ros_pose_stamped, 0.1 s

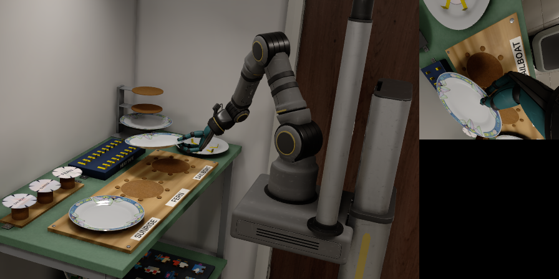R 472 -182 103, 92 37 -10, -9 -4 -100, 0, tips 13 34 105, 18 45 105, 1 44 105. Base. Camera -153 1400 731, 30 -89 -34, -94 -34 8
pose: {position: {x: 0.4725, y: -0.1820, z: 0.1029}, orientation: {x: -0.614, y: 0.416, z: -0.377, w: 0.555}}
gripper: {position: 0.0000}
thumb: {thumb_x: 0.0135, thumb_y: 0.0344, thumb_z: 0.1046}
index: {index_x: 0.0176, index_y: 0.0451, index_z: 0.1050}
middle: {middle_x: 0.0008, middle_y: 0.0442, middle_z: 0.1053}
base: {forward: 0.0000, left: 0.0000, turn_left: 0.000}

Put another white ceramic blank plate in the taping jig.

pose: {position: {x: 0.4622, y: -0.1071, z: 0.0852}, orientation: {x: -0.657, y: 0.343, z: -0.312, w: 0.594}}
thumb: {thumb_x: 0.0156, thumb_y: 0.0655, thumb_z: 0.0876}
index: {index_x: 0.0163, index_y: 0.0260, index_z: 0.0947}
middle: {middle_x: 0.0044, middle_y: 0.0324, middle_z: 0.0988}
